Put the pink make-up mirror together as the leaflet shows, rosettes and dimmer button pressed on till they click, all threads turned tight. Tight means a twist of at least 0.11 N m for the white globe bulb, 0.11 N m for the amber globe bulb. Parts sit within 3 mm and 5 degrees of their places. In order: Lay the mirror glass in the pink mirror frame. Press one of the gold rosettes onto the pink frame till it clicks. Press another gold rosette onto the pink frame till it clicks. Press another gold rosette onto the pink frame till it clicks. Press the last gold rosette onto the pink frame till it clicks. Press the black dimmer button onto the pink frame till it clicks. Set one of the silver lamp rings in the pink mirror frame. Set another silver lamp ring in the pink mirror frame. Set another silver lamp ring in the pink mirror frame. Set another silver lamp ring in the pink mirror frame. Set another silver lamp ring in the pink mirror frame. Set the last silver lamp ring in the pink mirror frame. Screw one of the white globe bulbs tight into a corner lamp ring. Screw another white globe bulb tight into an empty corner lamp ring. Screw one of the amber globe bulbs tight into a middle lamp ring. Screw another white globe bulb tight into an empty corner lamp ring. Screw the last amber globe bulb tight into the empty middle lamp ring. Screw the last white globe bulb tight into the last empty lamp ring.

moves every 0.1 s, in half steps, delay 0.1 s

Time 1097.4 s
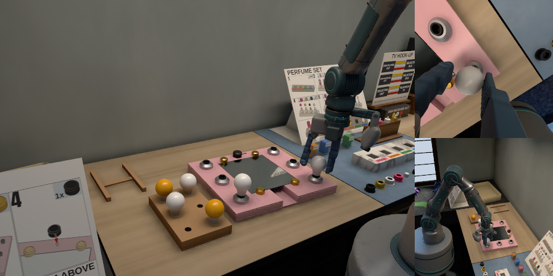C523 R590612460500600499592500461052e598468408

R499496498502496499500
R499496498502500499500
R498496494500526500500
R492496486500574500500
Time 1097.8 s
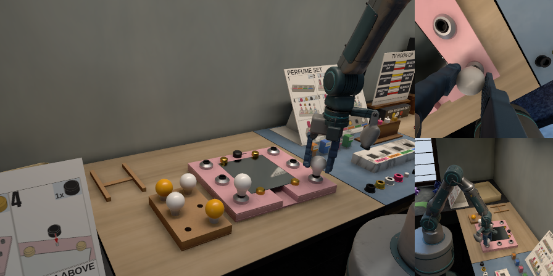C523 R589612460500600500591500458042e598468408

R487498482500610500500
R483498482500622500500
R480498486499624501500
R477498491499626502500
